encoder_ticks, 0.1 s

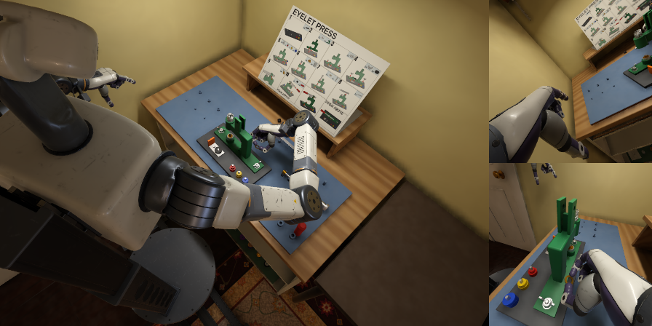R joints 35 39 -37 73 96 -85 -43, 492 -222 87, -47 22 -85, 43 90 0, 6, tips 18 31 107, 19 60 108, 7 44 67, -10 41 59, -22 41 53. L joints -30 52 21 138 50 -48 9, 420 300 221, 32 -12 -94, -88 32 -34, 71, tips 15 12 123, 15 -105 123, 6 -44 74, -10 -41 66, -22 -40 59. Torso joints 745. Base. Camera -96 -370 961, 49 16 -86, 39 -92 5
2446,2496,1632,2877,3145,1086,1562,6,18,31,107,19,60,108,7,44,67,-10,41,59,-22,41,53,1708,2644,2285,3619,2612,1502,2156,71,15,12,123,15,-105,123,6,-44,74,-10,-41,66,-22,-40,59,745,0,0,2048

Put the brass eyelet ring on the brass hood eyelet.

2565,2356,1572,2700,3117,1010,1502,3,18,33,105,19,56,107,6,44,67,-10,42,59,-21,41,53,1706,2644,2287,3619,2614,1504,2154,71,15,12,123,15,-105,123,6,-44,74,-10,-41,67,-21,-40,59,745,0,0,2048
